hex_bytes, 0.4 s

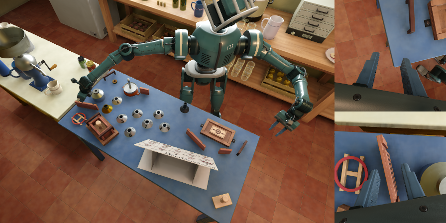R -566 1046 766, -43 90 10, 23 1 97, 36. L 614 977 484, -33 92 -22, -57 0 82, 36. Base. Camera 1152, 0 85 53, 100 0 0

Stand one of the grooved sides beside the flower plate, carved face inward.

7B27BD88981381D7E9ABF800800800800800800AB9800800800
